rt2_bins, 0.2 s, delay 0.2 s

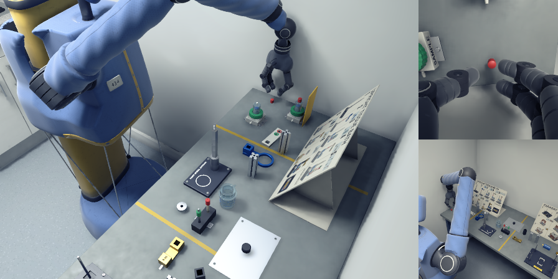R 688 297 74, -1 0 -100, -95 32 1, 23, tips 0 -24 177, 15 22 178, -15 22 178. Base. Camera 956 -851 899, -32 64 -70, 90 44 -1

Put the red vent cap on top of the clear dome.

0 128 129 111 128 128 128 246 128 135 125 128 123 126 128 122 126 128 128 128
